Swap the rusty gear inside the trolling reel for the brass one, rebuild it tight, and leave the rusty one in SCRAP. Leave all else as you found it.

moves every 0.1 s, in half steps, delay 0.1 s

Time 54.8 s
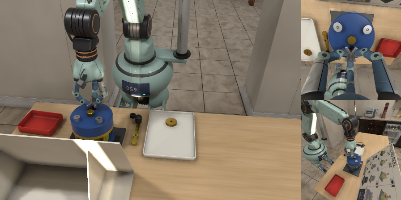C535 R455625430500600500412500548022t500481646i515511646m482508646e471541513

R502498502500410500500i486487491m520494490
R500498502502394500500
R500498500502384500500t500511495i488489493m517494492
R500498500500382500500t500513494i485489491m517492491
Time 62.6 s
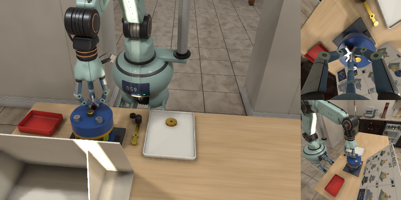C535 R455624430500600500538500408024t500480647i517510646m482510646e471540513

R500498500500386500500
R500498500500388500500
R500498500500386502500
R500498498500386502500
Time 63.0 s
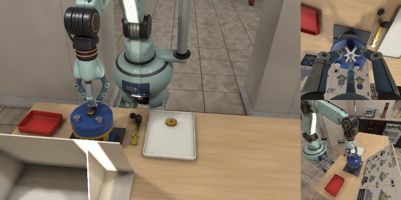C535 R455624430500600500595500468024t500480646i517510646m482510646e471540513

R502498498502386500500
R500498500502384500500
R500498500500386500500
R502498500500388500500
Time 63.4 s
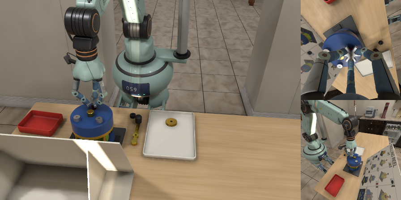C535 R455624430500600500585500552024t500481646i517510647m483510646e471540513

R502498500500396500500
R500500500500434500500
hold
hold
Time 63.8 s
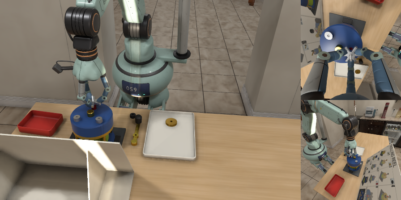C535 R455624430500600500540500592024t500481646i517510647m483510646e471540513

R500498500500500500500
hold
Rt500508497i491494496m508495497
R502490500t500503499i497498499m503498499
R502480500500504500500t500499500i501500500m499501500
R500480500500524500500t500497500i502501500m498501500
R500490502500548500500t500494500i505503500m495502500
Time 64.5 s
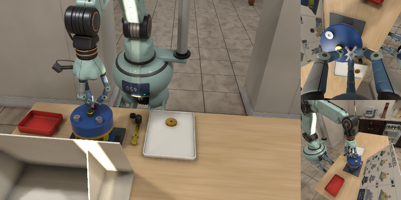C535 R455622430500600500541500591024t500481647i517510647m483510646e471540513

R500498500500578500500i505503500m496502500
R500500500500604500500t500497500
R500500500500614500500
R500500500498614500500t500499500
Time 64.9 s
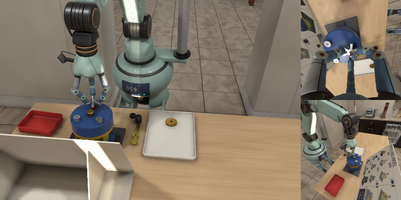C535 R455621430500600500583500556034t500475647i522513647m479512646e471540513

R500500500498614500500
R500500500500616500500
R500500500500614500500m499500501
R500500500498616500500
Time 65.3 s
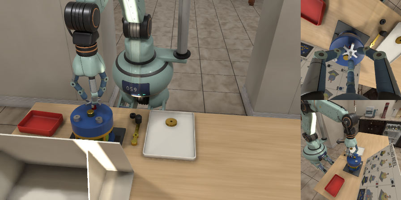C535 R455621430500600500596500472035t500474647i523513647m478513646e471540513

R500500500498616500500
R500500500500616500500
R500500500500614500500
R500500500498616500500
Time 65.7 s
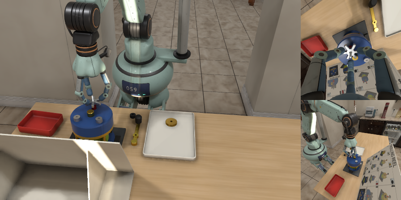C535 R455621430500600500540500408036t500474647i523513647m477513647e471540513

R500500500498616500500
R500500500498616498500
R500500500498616498500
R500500500500614500500
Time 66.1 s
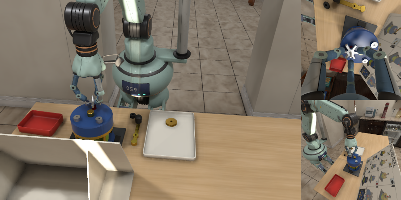C535 R455621430500600500465500406036t500474647i523513647m477513647e471540513

R500500500500614500500
R500500500498616500500
R500500500498616500500
R500500500500614500500
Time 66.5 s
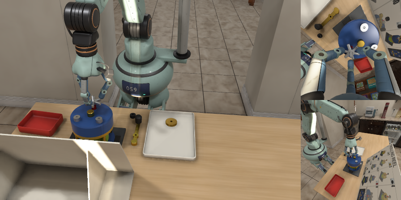C535 R455621430500600500403500477036t500474647i523513647m477513647e471540513

R500500500500616500500
R500500500498612500500
R500502500498590500500
R500504500500564500500
